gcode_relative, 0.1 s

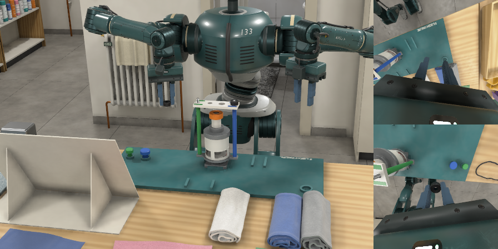R 399 -163 217, 0 0 -100, 31 -95 0, 25. L 440 274 257, 0 0 -100, 52 85 0, 34. Base. Camera 2061 303 886, -89 -22 -40, -22 98 -4

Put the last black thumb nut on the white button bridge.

T1 G91 G1 X3.3 Y16.4 Z10.9 A0.0 B0.1 C5.2 S0.2
